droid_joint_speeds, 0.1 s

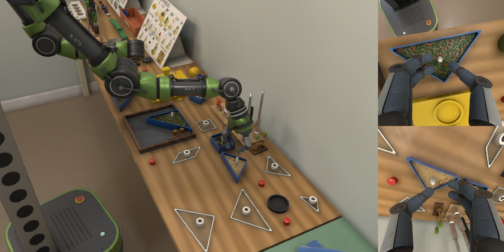R joints 31 29 58 -28 -65 -123, 567 -554 900, 0 10 -99, -17 98 10, 26, tips 0 -22 145, 12 21 146, -12 21 146. L joints -29 15 70 -42 -101 -98, 469 96 871, -28 18 -94, 46 89 3, 26, tips 0 22 145, 12 -24 148, -12 -18 145. Torso joints 758. Base. Camera -157 -1233 1774, 47 62 -62, 80 -60 0

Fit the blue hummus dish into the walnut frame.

[-0.06, 0.11, -0.17, -0.22, -0.62, 1.15, 0.80, 0.000, 0.000, 0.000, 0.000, 0.000, 0.000, 0.000, 0.000, 0.000, -0.44, -0.23, 0.53, 0.14, 0.28, 0.02, 0.74, 0.000, 0.000, 0.000, 0.000, 0.000, 0.000, 0.000, 0.000, 0.000, 0.000, 0.000, 0.000, 0.00]
